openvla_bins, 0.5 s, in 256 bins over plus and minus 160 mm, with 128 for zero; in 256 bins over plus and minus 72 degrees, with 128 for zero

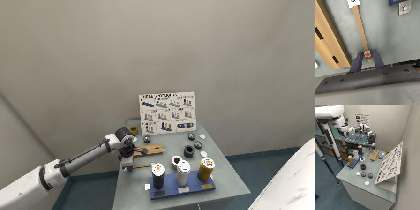R -143 328 566, 0 86 51, 12 51 -85, 31. Base. Camera 1487, 0 -86 -51

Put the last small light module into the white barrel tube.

128 128 128 128 128 128 1 128 128 128
